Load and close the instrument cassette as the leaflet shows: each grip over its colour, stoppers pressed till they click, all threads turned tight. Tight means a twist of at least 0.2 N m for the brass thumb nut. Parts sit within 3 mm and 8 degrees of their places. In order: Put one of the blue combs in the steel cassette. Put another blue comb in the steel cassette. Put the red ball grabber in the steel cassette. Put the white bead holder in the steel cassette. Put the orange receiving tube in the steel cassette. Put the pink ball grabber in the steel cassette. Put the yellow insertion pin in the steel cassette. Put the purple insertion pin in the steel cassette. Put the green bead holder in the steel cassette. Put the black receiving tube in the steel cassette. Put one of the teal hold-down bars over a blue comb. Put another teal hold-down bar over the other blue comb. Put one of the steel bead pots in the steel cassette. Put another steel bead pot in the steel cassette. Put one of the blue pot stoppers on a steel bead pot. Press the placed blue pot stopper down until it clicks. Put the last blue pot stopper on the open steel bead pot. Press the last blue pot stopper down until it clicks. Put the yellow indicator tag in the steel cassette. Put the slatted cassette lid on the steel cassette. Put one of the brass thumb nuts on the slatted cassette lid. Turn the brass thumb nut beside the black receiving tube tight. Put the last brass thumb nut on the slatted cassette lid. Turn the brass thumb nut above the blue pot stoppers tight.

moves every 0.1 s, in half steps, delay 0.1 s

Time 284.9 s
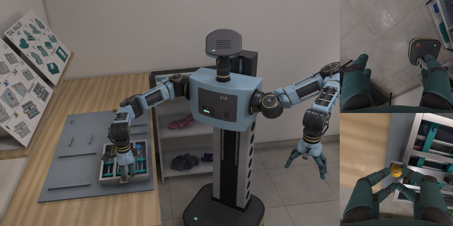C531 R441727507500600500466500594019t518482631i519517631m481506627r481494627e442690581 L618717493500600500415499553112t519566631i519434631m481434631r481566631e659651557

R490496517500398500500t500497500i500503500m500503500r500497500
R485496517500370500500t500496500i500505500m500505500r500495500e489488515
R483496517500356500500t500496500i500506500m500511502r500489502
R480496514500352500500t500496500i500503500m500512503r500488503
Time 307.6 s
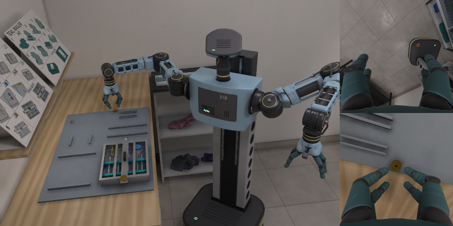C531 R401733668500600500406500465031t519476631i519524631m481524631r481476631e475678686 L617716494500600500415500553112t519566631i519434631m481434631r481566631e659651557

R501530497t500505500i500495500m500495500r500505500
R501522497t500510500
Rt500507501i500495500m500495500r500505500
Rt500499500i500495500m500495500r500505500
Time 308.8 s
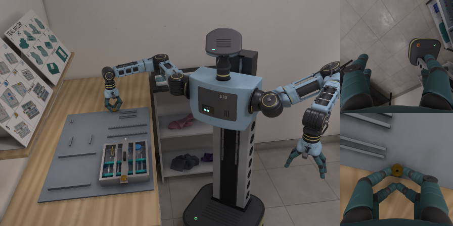C531 R401737668500600500407500464018t519484630i519519631m481506627r481494627e475679686 L617716494500600500415500553112t519566631i519434631m481434631r481566631e659651557

R520452445500434500500
R526458426500412500500
R531466415500400500500i500475489e496498498
R533476411499396498500e491506497
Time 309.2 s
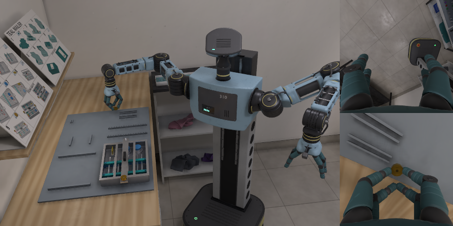C531 R404730659499600500425500434018t519484631i519519631m481506627r481494627e476678686 L617716494500600500415500553112t519566631i519434631m481434631r481566631e659651557

R533482411499394498500e484510494
R532484410499392498500
R532486410500392500500
R533486411500392500500
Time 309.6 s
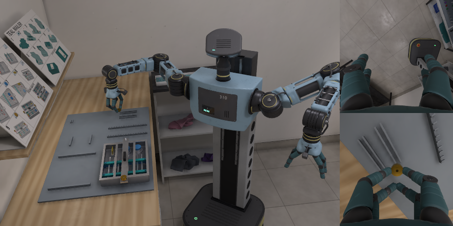C531 R409727645500600500475500403018t519484631i519519631m481506627r481494627e473679685 L617716494500600500415500553112t519566631i519434631m481434631r481566631e659651557

R533486411499392498500
R533488411499394498500e465506485
R532488410499394498500e456510479
R532486410500394500500e455508478
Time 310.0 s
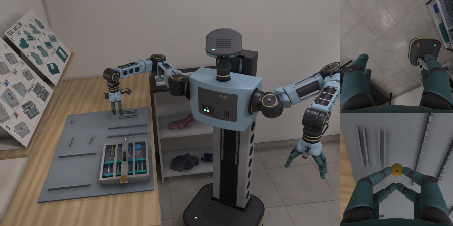C531 R414725632500600500526500404018t519484631i519519631m481506627r481494627e469679684 L617716494500600500415500553112t519566631i519434631m481434631r481566631e659651557

R533486411500392500500e453504474
R533486411500392500500e451504471
R533486411499392498500e444508466
R533486411499394498500
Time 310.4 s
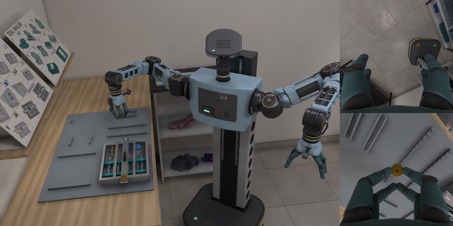C531 R420723616500600501580501441018t519484631i519519631m481506627r481494627e460680678 L617716494500600500415500553112t519566631i519434631m481434631r481566631e659652557

R532486412499394498500
R532488412500394500500
R533486411500392500500
R533486411500392500500
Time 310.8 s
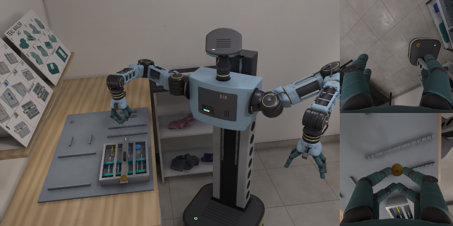C531 R424721602500600501600500495018t519484631i519519631m481506627r481494627e450680671 L617716494500600500415500553112t519566631i519434631m481434631r481566631e659651557

R533486411497392499500
R533488411497394499500
R534492413499394498500
R533500414499396498500
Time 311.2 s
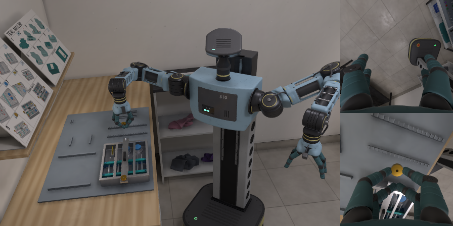C531 R430719588500600500585500552018t519484631i519519631m481506627r481494627e441680659 L617716494500600500415500553112t519566631i519434631m481434631r481566631e659651557

R530510421500402500500
R524522437497424499500
R518528459498448501500
R510522479498472501500
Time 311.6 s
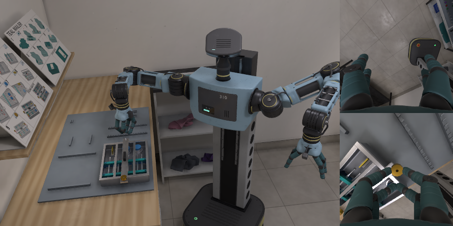C531 R434721575500600501549499587018t519484631i519519631m481506627r481494627e435681650 L617716493500600500415500553112t519566631i519434631m481434631r481566631e659651557

hold
hold
hold
R501500502
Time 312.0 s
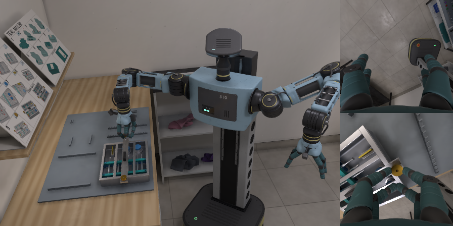C531 R435723573500600500542500591018t519484631i519519631m481506627r481494627e435681649 L617716493500600500415500553112t519566631i519434631m481434631r481566631e659651557

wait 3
R501498504
hold
hold
R502500503
hold
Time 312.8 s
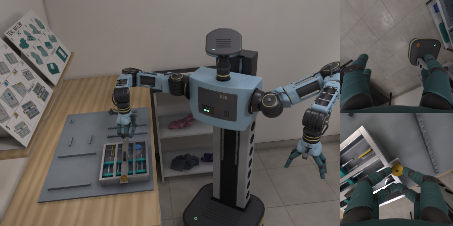C531 R435723574500600500542500591018t519484631i519519631m481506627r481494627e435681649 L617716493500600500415500553112t519566631i519434631m481434631r481566631e659651557

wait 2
R502502499
R503506498
R502508496
R502508499
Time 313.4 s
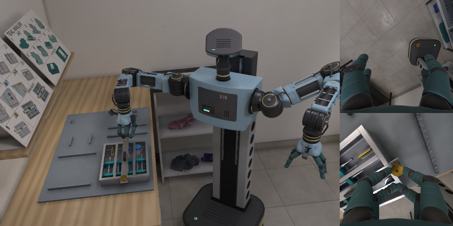C531 R435724574500600500542500591018t519484631i519519631m481506627r481494627e435682649 L617716493500600500415500553112t519566631i519434631m481434631r481566631e659651557

R500508500
R501506502
hold
R501502502
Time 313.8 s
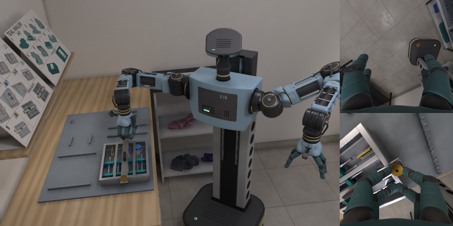C531 R435725573500600500542500591018t519484631i519519631m481506627r481494627e435682649 L617716493500600500415500553112t519566631i519434631m481434631r481566631e659651557

hold
hold
hold
R501504502
R501508502
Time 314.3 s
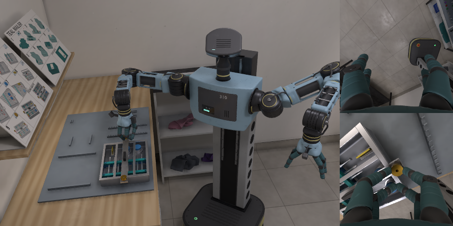C531 R435726573500600500542500591018t519484631i519519631m481506627r481494627e435682649 L617716493500600500415500553112t519566631i519434631m481434631r481566631e659651557

R501510502
hold
R501504502
R501502502500504500500
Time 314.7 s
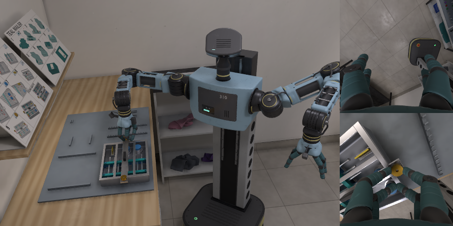C531 R435727573499600500542500591018t519484631i519519631m481506627r481494627e435682649 L617716493500600500415499553112t519566631i519434631m481434631r481566631e659651557

R499502498499530498500
R494502495499562498500
R489502491500602500500
R483502490500632500500
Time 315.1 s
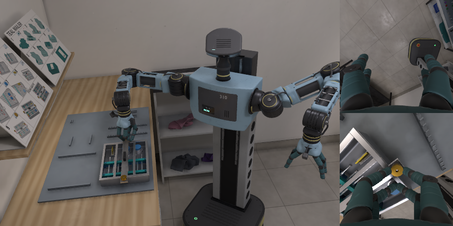C531 R434727572500600500564500577018t519484631i519519631m481506627r481494627e435682648 L617716493500600500415499553112t519566631i519434631m481434631r481566631e659651557

R479502490500650500500
R475502495500660500500
R474502501500662500500
R476502507500664500500
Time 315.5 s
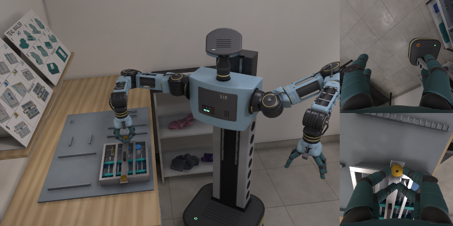C531 R431727571500600500599500515018t518484631i519519631m481506627r481494627e434682646 L617716493500600500415499553112t519566631i519434631m481434631r481566631e659651557

R478502513500664500500
R479502519500664500500
R484502523500664500500
R488502525500664500500
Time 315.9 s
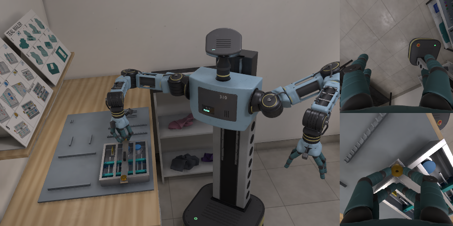C531 R427727573500600500566500425018t518484631i519519631m481506627r481494627e435682648 L617716493500600500415499553112t519566631i519434631m481434631r481566631e659651557

R495502528500664500500
R501502529500664500500
R505502528500664500500
R511502526500664500500e513500525
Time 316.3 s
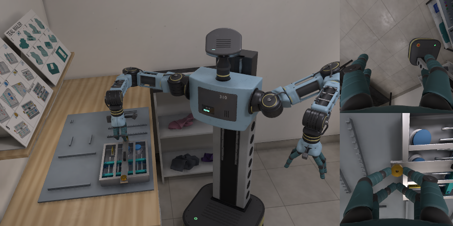C531 R426727577501600500483500401018t518484631i519519631m481506627r481494627e436681652 L617716493500600500415500553112t519566631i519434631m481434631r481566631e659651557

R517502525500664500500e509502523
R521502520502664499500e509502520
R525502515502664499500e506500515
R527502511502664499500e504498512
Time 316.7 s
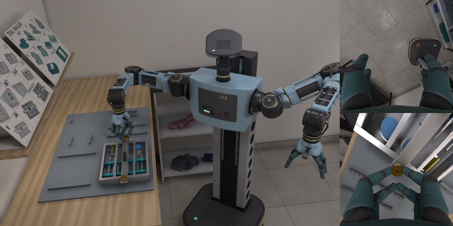C531 R429727580500600499413500451018t518485631i519519631m481506627r481494627e438682655 L617716494500600500415500553112t519566631i519434631m481434631r481566631e659652557

R528502502502664499500e501500504
R528502498500664500500e499500498
R526502492500664500500e494502495
R522502487500662500500
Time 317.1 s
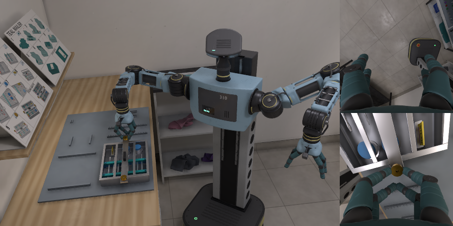C531 R433727580500600499407500537018t518485631i519519631m481506627r481494627e438681656 L618716494500600500415500553112t519566631i519434631m481434631r481566631e659651557

R517502483502654499500
R515502483502638499500
R508502487500598500500
R504502492500556500500
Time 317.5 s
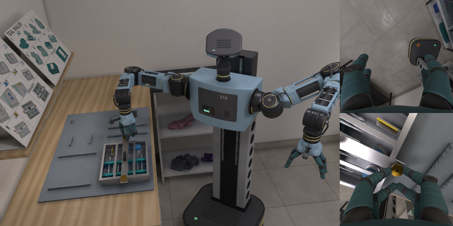C531 R435727577500600500459500591018t518485631i519519631m481506627r481494627e437682653 L618716493500600500415499553112t519566631i519434631m481434631r481566631e659651557

hold
hold
R501502502
hold
